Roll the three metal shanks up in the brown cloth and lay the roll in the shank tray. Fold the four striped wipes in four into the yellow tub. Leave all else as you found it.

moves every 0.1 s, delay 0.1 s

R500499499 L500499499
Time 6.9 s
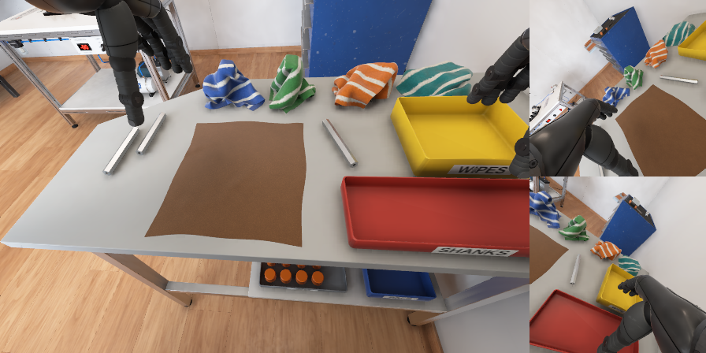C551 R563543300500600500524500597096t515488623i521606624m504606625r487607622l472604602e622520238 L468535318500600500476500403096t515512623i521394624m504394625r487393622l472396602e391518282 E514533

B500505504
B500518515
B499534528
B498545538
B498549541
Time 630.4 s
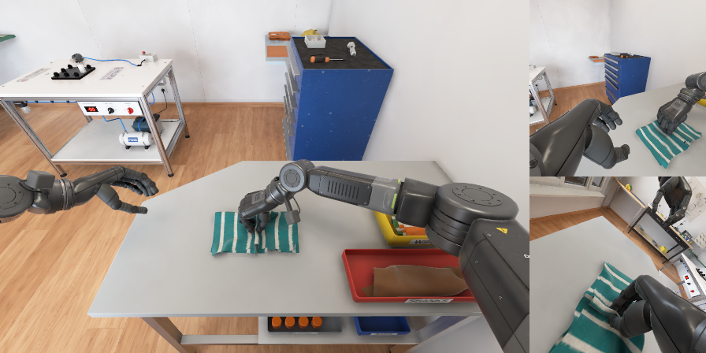C543 R496638345498600500400498502002t515533625i521549625m504549625r487549622l472549609e583574305 L435599339566575504486517402036t515479624i521427625m504428625r487427621l472425609e366552246 E500540

hold
Ri498488495
hold
R501503498m501495498
R501502498
R501501498
R501498498e500495501
R501494499
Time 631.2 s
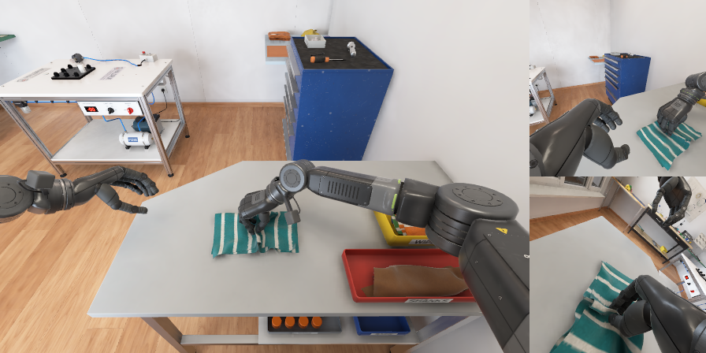C543 R495638345498600500400498502000t515534624i523549625m504549625r488547621l472549609e583574305 L435599339566575504486517402036t515479624i521427625m504428625r487427621l472425609e366552246 E500540

R502491499
R502488499
R502486499i497487494m500494497
R501484499
R501484499
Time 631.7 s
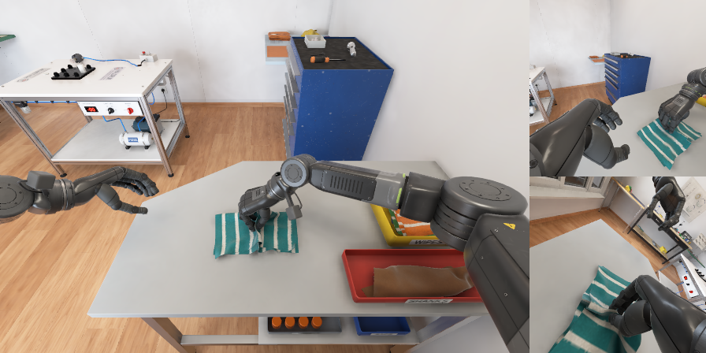C543 R496633345498600500400498501000t515535624i522549625m504549625r488547621l472549609e584571305 L435600339566575504486517402036t515479624i521427625m504428625r487427621l472425609e366552246 E500540

R501483499
R502483499
R502482499
R502481499
R502479500500500499500
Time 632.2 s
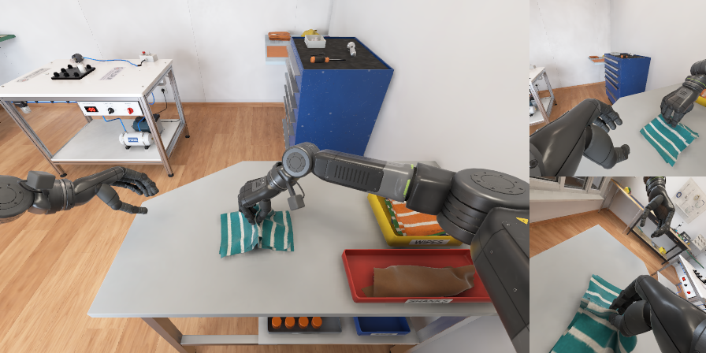C543 R496626345498600500400498501000t515535624i522550625m503549625r488547621l472549609e586567306 L435600339566575504486517402036t515479624i521427625m504428625r487427621l472425609e366552246 E500540

R502478500e501485502
R502476500500500499500
R504477500
R504477500
R505478501
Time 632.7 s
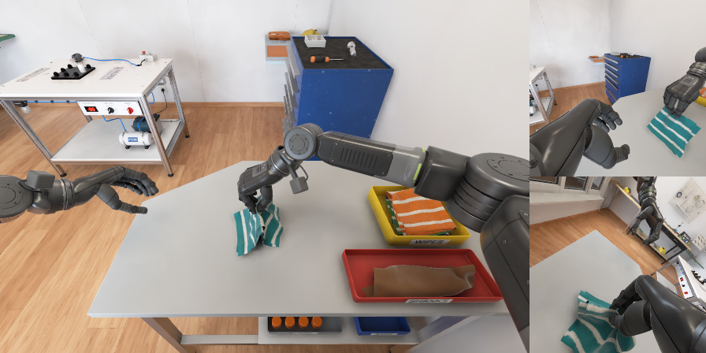C543 R497614345500600500400500501000t515535624i522550625m503549625r488547621l472549609e587560306 L435599339566575504486517402036t515479624i521427625m504428625r487427621l472425609e366552245 E500540

R507478501500499499500
R509479502
R513479503500500500500
R517480504e509489497
R521482504
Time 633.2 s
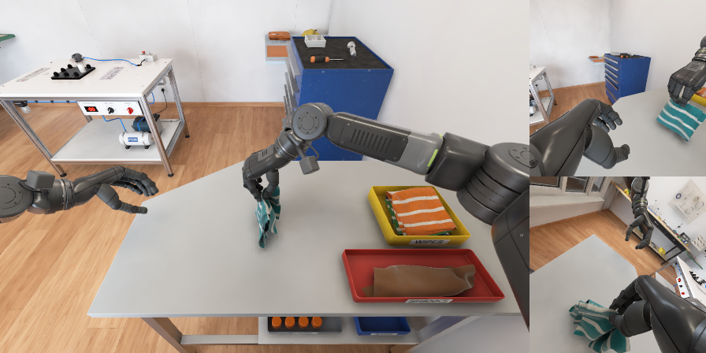C543 R502603347500600500400500501000t515535624i522550625m503549625r488547621l472549609e589556306 L435599339566575504486517402036t515479624i521427625m504428625r487427621l472425609e366552245 E500540

R521486504
R521492504
R521496504
R523498504
R525499504
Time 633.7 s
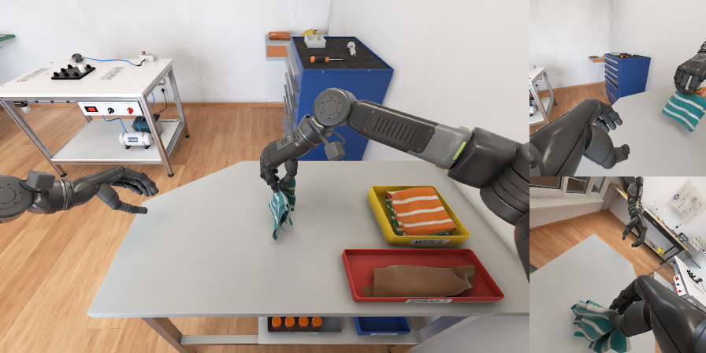C543 R512599349500600500400500501000t515535624i522550625m503549625r488547621l472549609e595554303 L435600339566575504486517402036t515479624i521427625m504428625r487427621l472425609e366552245 E500540

R526499504
R527499504e514498492
R526499503
R526499503
R524499503
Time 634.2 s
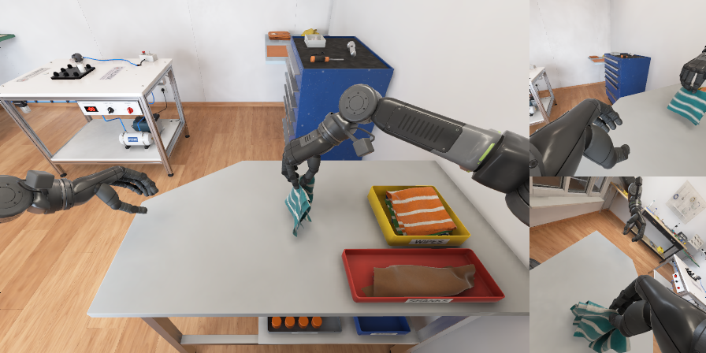C543 R524598351500600500400500501000t515535624i522550625m503549625r488547621l472549609e602553299 L435599339566575504486517402036t515479624i521427625m504428625r487427621l472425609e366552245 E500540

R522499503
R518499502
R513499501
R507498500
hold
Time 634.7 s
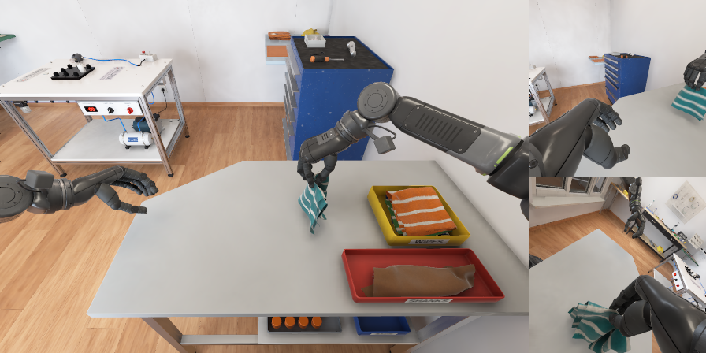C543 R533598353500600500400500501000t515535624i522550625m503549625r488547621l472549609e606555296 L435599339566575504486517402036t515479624i521427625m504428625r487427621l472425609e366552245 E500540

hold
hold
hold
hold
hold
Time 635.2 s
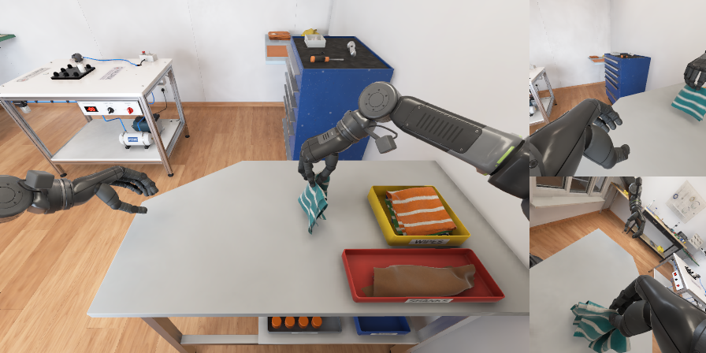C543 R533598353500600500400500501000t515535624i522550625m503549625r488547621l472549609e606555296 L435599339566575504486517402036t515479624i521427625m504428625r487427621l472425609e366552245 E500540

hold
hold
hold
hold
hold
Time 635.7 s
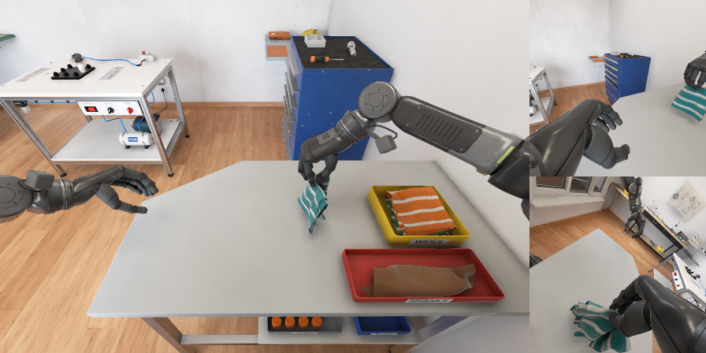C543 R533598353500600500400500501000t515535624i522550625m503549625r488547621l472549609e606555296 L435599339566575504486517402036t515479624i521427625m504428625r487427621l472425609e366552245 E500540

hold
hold
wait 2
R506500499
R511501499
R516501500
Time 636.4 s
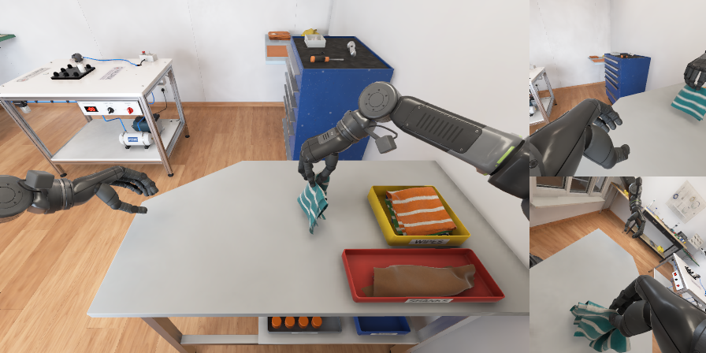C543 R533598353500600500400500501000t515535624i522550625m503549625r488547621l472549609e606555296 L435599339566575504486517402036t515479624i521427625m504428625r487427621l472425609e366552245 E500540

R518501500
R521502500
R523502500e509499493
R526503500e510498492
R527502500
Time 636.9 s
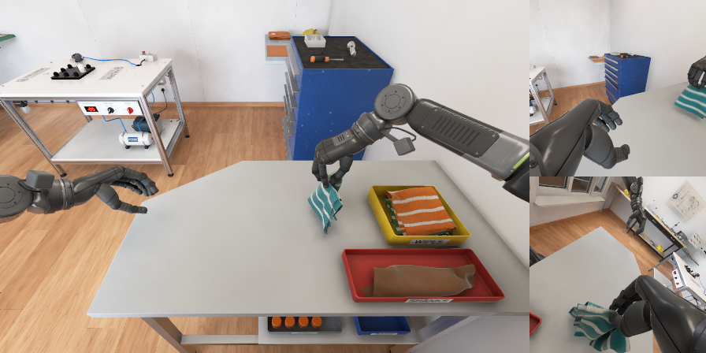C543 R543600353500600500400500501000t515535624i522550625m503549625r488547621l472549609e610556293 L435599339566575504486517402036t515479624i521427625m504428625r487427621l472425609e366552245 E500540

R528503500
R529503501
R529503501
R528503500
R527503500
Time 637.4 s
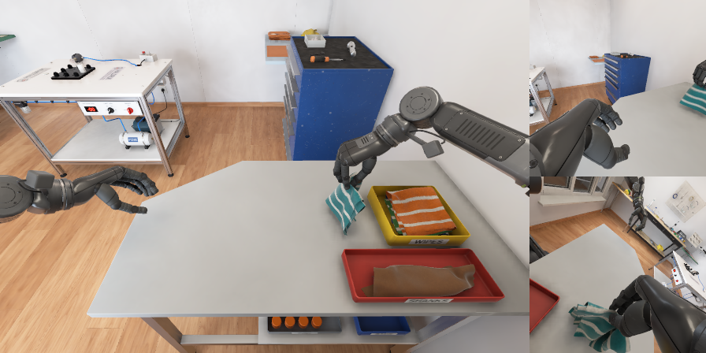C543 R557602354500600500400500501000t515535624i522550625m503549625r488547621l472549609e615557288 L435599339566575504486517402036t515479624i521427625m504428625r487427621l472425609e366552245 E500540

R527503500
R525502500
R524502500e505498495
R523502500e505496494
R522502500e504499495
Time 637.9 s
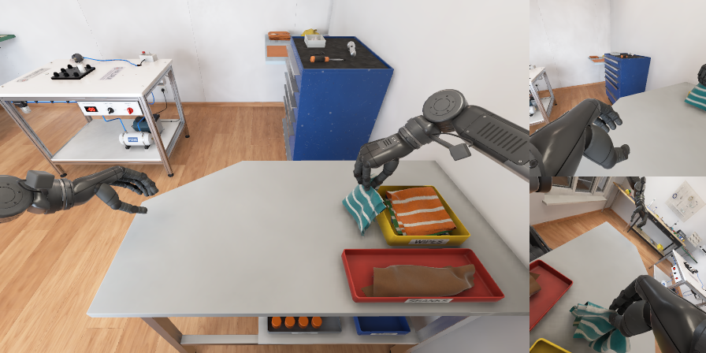C543 R570604354500600500400500501000t515535624i522550625m503549625r488547621l472549609e618557285 L435599339565575504486517402036t515479624i521427625m504428625r487427621l472425609e366552245 E500540

R522502499
R522502499
R522502500
R522502500
R521503499
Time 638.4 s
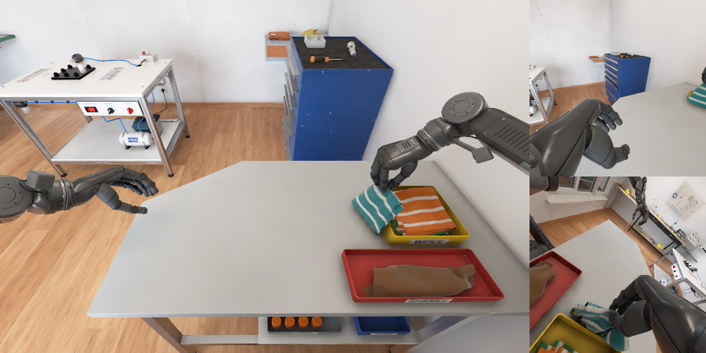C543 R580605354500600500400500501000t515535624i522550625m503549625r488547621l472549609e620558283 L435599339565575504486517402036t515479624i521427625m504428625r487427621l472425609e366552246 E500540

R520503499
R520503499
R519502500
R518503500
R517504500
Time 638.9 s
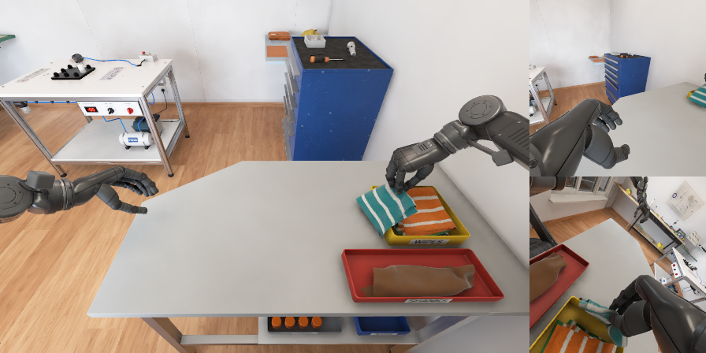C543 R591607354500600500400500501000t515535624i522550625m503549625r488547621l472549609e621559282 L435599339565575504486517402036t515479624i521427625m504428625r487427621l472425609e366552246 E500540

R516505499500500501500
R516505499
R516505499500500501500e499499501
R516505500500500501500
R515504500
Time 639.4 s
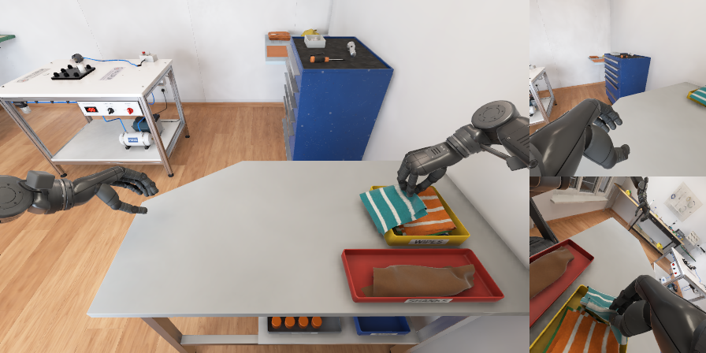C543 R600610355498600500400498501000t515535624i522550625m503549625r488547621l472549609e620560282 L435599339565575504486517402036t515479624i521427625m504428625r487427621l472425609e366552246 E500540

R514505499500500501500
R514505499
R514505499
R514505499501500500500
R514505499502500499500
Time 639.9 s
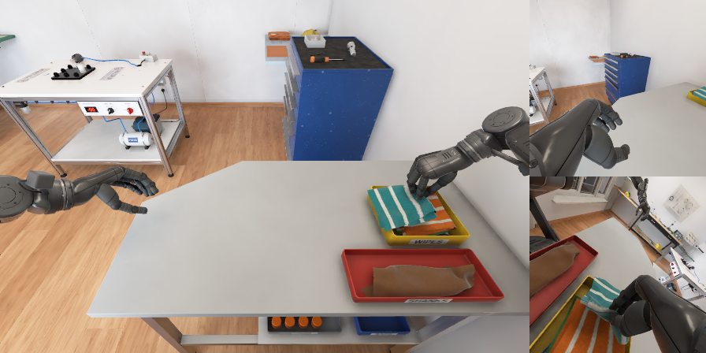C543 R606613355497600500400497501000t515535624i522550625m503549625r488547621l472549609e619561284 L435599339565576504486517402036t515479624i521427625m504428625r487427621l472425609e366552246 E500540

R514504498503500499500
R514504499503500498500
R513504498503500498500
R512505499503500498500
R512505499503500498500
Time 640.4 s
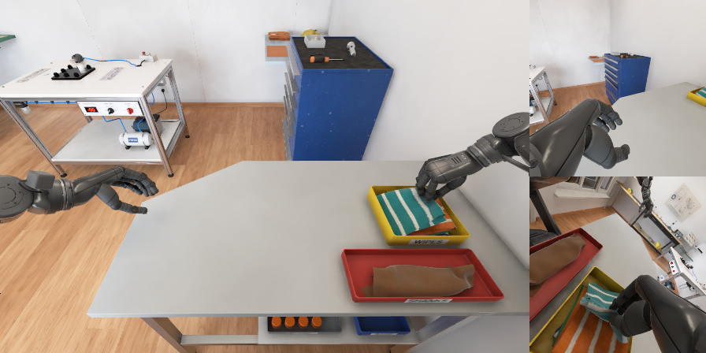C543 R614616355499600504400499501000t515535624i522550625m503549625r488547621l472549609e619562284 L435599339565576504486517402036t515479624i521427625m504428625r487427621l472425609e366552246 E500540

R511506499503500498500
R511506499503501498500
R510506498503501498500
R509507499503501498500
R509507499503501498500
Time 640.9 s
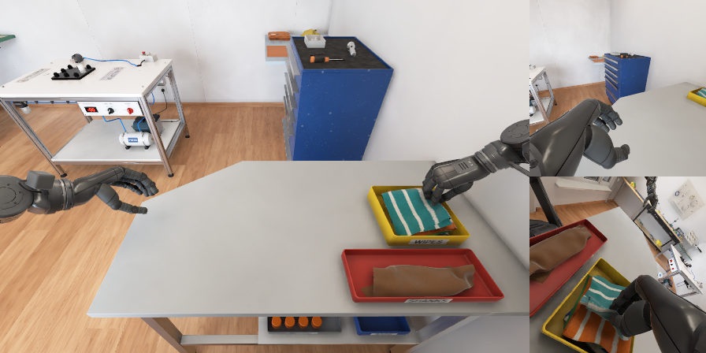C543 R619619355502600509400501502000t515535624i522550625m503549625r488547621l472549609e620563282 L435599339565576504486517402036t515479624i521427625m504428625r487427621l472425609e366552246 E500540

R507507499502501499500 L500499499
R506506499
R504507499501500500500
R503507499502500500500 L500499499
R502507498
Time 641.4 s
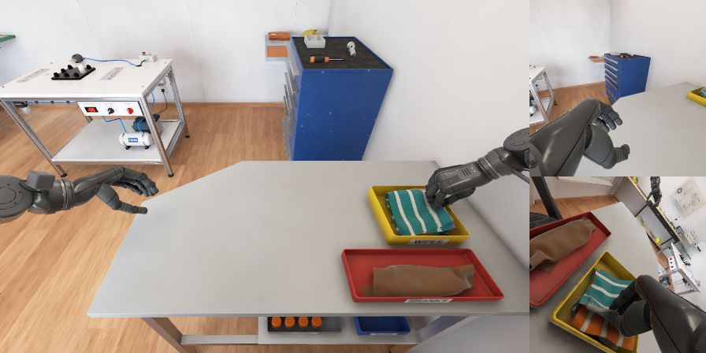C543 R623624354504599512400503503000t515535624i522550625m503549625r488547621l472549609e621564281 L435599339565576504486517402036t515479624i521427625m504428625r487427621l472425609e366552246 E500540

R502506498
R502505499
R501504499
R500502499
hold
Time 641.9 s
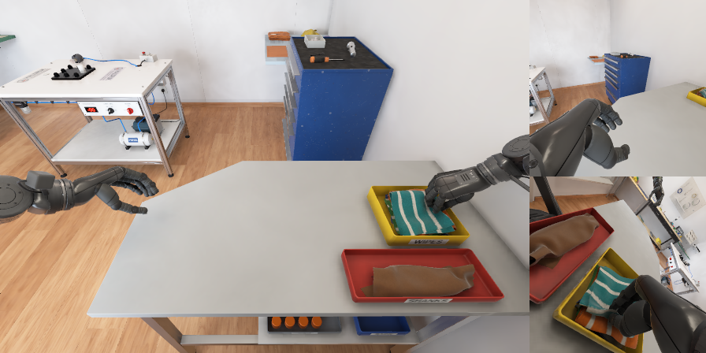C543 R624627354503599514400503503000t515535624i522550625m503549625r488547621l472549609e620566281 L435599339565576504486517402036t515479624i521427625m504428625r487427621l472425609e366552246 E500540

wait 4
R499499500
hold
hold
hold
R499498499t502520493i498490496m501496498r500502501l500501500
Rt501509497i499500499m501505499r499509501l499507501
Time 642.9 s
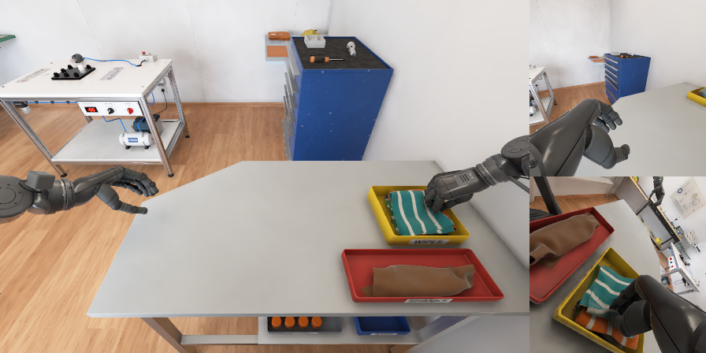C543 R624627354504599514400503503000t515535624i522550625m503549625r488547621l472549609e620566281 L435599339565576504486517402036t515479624i521427625m504428625r487427621l472425609e366552246 E500540

R498498499t501497499i500511500m500512500r500515500l499516500
Rt500492500i500515500m500512500r500516500l500519500
R498498499t500489501i500516500m500513501l501512499
Rt500493501i500508500m500507500r500506500
Rm500504500l501501500
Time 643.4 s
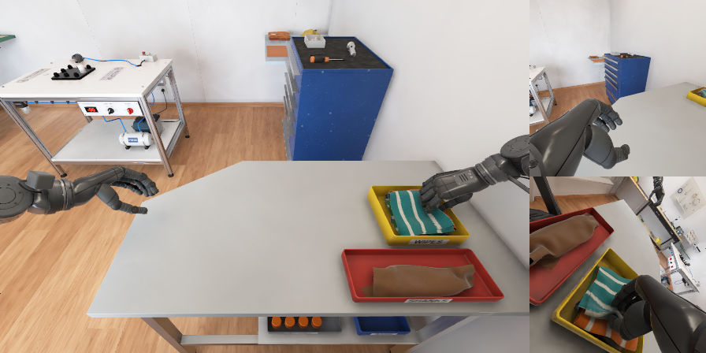C543 R623627354504599514400503503019t515529624i521564625m504563625r487564622l472568609e621566280 L435599339565576504486517402036t515479624i521427625m504428625r487427621l472425609e366552246 E500540

Ri500499500
Rt500501500r500501500
Rt500501500
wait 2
R499497499
R499495499
R499492499e503493499
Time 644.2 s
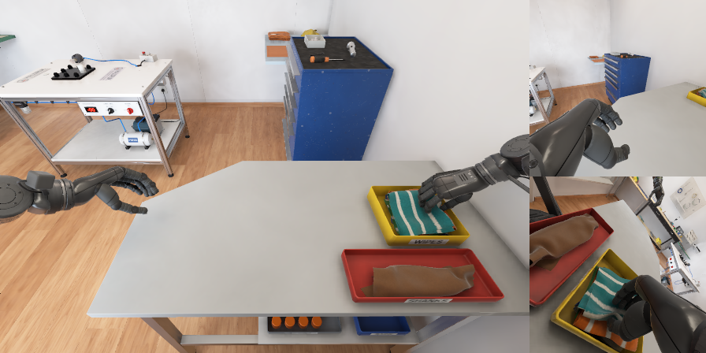C543 R623627354504599514400503503024t515527624i521566625m504567625r487567622l473569609e621566280 L435599339565576504486517402036t515479624i521427625m504428625r487427621l472425609e366552245 E500540

R498490499499500499500
R498487499499501499500
R498486498499501499500
R498484498499501500500
R497484498498501500500
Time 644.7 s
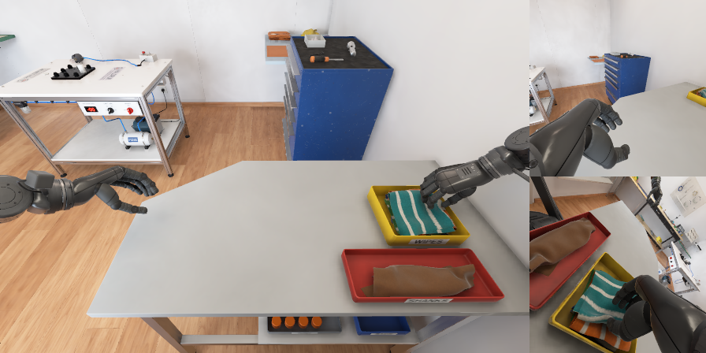C543 R623622354505599512400505504024t515527624i521566625m504567625r487567622l473569609e623563279 L435599339565575504486517402036t515479624i521427625m504428625r487427621l472425609e366552245 E500540

R496483498498501499500
R496482498498501499500
R495479497498501499500
R493478496498502499500
R492478496498503499500
